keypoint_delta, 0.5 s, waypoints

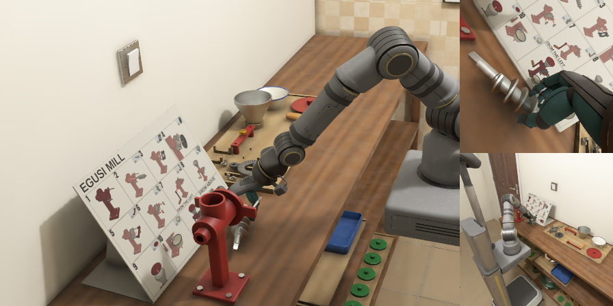R -41 865 1291, -9 100 2, -98 -9 15, 34, tips 15 11 105, 20 57 105, 2 57 105. Base. Camera 909, -4 47 88, 100 8 0

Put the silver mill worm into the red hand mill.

R499472500486499503516502498t503540486i496475489m502487495 B500500500
